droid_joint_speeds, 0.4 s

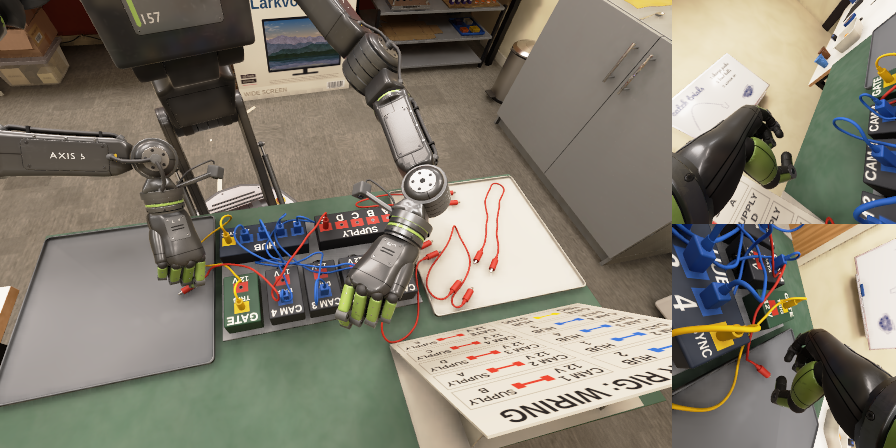R joints 75 36 -110 114 23 -82 74, 461 -167 58, 8 -40 -91, 98 22 -1, 14, tips 17 27 106, 18 67 108, 6 44 74, -10 40 66, -21 39 60. L joints 64 17 -56 40 117 -43 -87, 705 69 148, 41 -35 -84, -29 82 -49, 13, tips 17 -27 107, 17 -67 108, 6 -43 75, -10 -40 66, -21 -39 60. Torso joints 430. Base. Camera 812 -51 625, -48 29 -82, 46 89 5

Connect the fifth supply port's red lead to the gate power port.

[-0.17, -0.42, -0.21, -0.34, -0.23, -0.42, -0.06, 0.86, 0.000, 0.000, 0.000, 0.000, 0.000, 0.000, 0.000, 0.000, 0.000, 0.000, 0.000, 0.000, 0.000, 0.000, 0.000, 0.00, 0.00, 0.00, 0.00, 0.00, 0.00, 0.00, 0.86, 0.000, 0.000, 0.000, 0.000, 0.000, 0.000, 0.000, 0.000, 0.000, 0.000, 0.000, 0.000, 0.000, 0.000, 0.000, 0.001, 0.000, 0.000, 0.000]
